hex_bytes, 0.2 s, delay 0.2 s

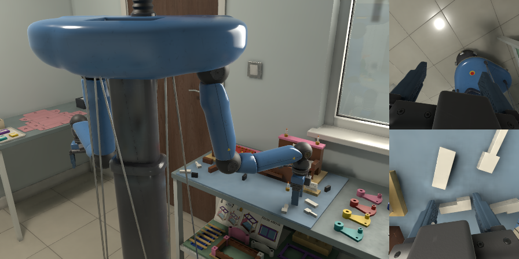R 430 805 1230, 0 100 0, -49 0 -87, 64. L -549 754 1468, 0 100 0, 99 0 13, 94. Base. Camera 1563, 0 37 93, 100 1 0

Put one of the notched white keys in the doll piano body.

7FE8007FB8008008007CF800800800800800800000800800800
